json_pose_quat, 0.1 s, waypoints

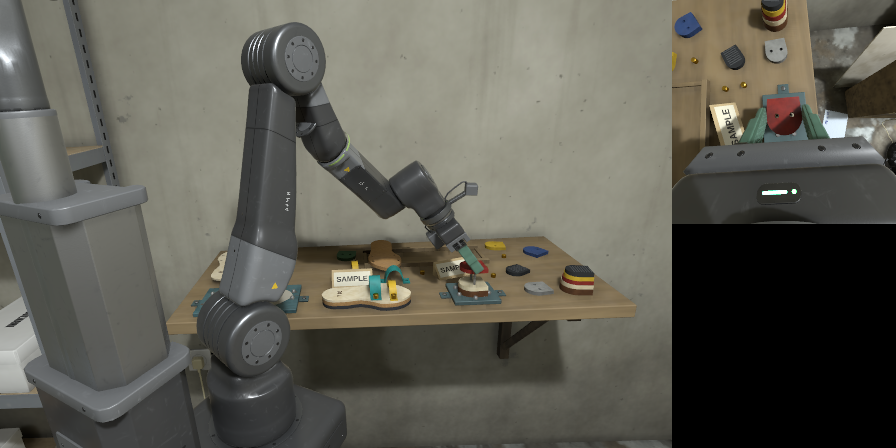R 495 -276 83, 27 -50 -82, -88 -48 0, 50. Base. Camera -356 -433 461, 82 48 -32, 49 -87 -6
{"arm": {"position": [0.495, -0.276, 0.083], "rotation": [0.155, 0.820, -0.486, 0.258], "gripper": 0.050}, "base": [0.000, 0.000, 0.000]}

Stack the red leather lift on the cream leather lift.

{"arm": {"position": [0.495, -0.276, 0.077], "rotation": [0.154, 0.819, -0.489, 0.259], "gripper": 0.040}}
